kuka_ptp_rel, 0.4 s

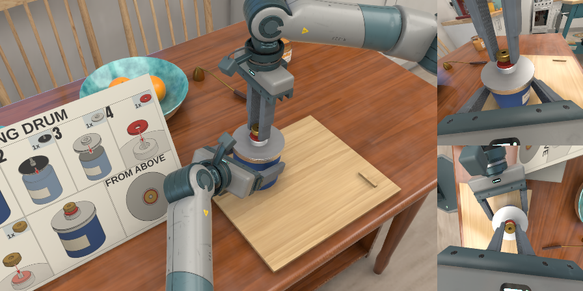R joints 84 55 -74 98 -92 102 -24, 609 -380 152, 0 0 -100, 91 -41 0, 29. L joints 50 -15 -49 62 -110 57 -46, 609 -383 63, -2 -88 -47, -100 2 0, 103. Torso joints 603. Camera 284 215 786, 41 -57 -71, -82 -58 -1

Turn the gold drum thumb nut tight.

R: PTP_REL {A1 -0.31, A2 0.11, A3 0.40, A4 -0.12, A5 0.18, A6 -0.10, A7 47.66}
R: GRIP(0.3)
L: GRIP(93.4)
